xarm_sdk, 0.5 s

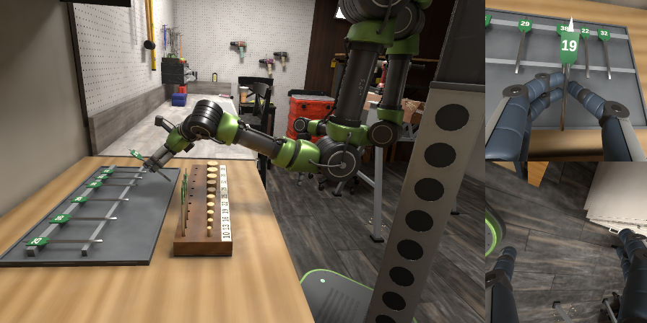R 416 -230 691, 37 -5 -93, 84 -41 36, 126, tips 0 -75 146, 12 74 147, -12 74 147. L 542 466 888, 59 40 -70, 61 -79 6, 2, tips 0 9 145, 12 -10 147, -12 -9 147. Base. Camera -89 927 1177, 53 -78 -34, -81 -58 6
right.set_servo_cartesian([415.9, -229.7, 691.3, 158.8, -6.4, 66.6])
right.set_gripper_position(850)
right.move_thumb(0.0, -74.9, 145.6)
right.move_index(11.5, 73.7, 146.7)
right.move_middle(-11.5, 73.7, 146.7)
left.set_servo_cartesian([541.6, 466.4, 888.3, 174.7, -45.3, 41.4])
left.set_gripper_position(13)
left.move_thumb(0.0, 9.3, 145.3)
left.move_index(11.5, -10.1, 146.7)
left.move_middle(-11.5, -9.5, 146.7)
base.move(0.0, 0.0, 0.0)

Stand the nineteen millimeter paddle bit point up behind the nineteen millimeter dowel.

right.set_servo_cartesian([416.2, -229.8, 691.1, 158.8, -6.5, 66.6])
right.move_index(11.5, 73.6, 146.7)
right.move_middle(-11.5, 73.6, 146.7)
left.set_servo_cartesian([433.1, 488.2, 909.6, 170.5, -70.4, 46.9])
left.set_gripper_position(0)
left.move_thumb(0.0, -1.3, 140.4)
left.move_index(11.5, -1.3, 143.2)
left.move_middle(-11.5, -0.7, 142.9)
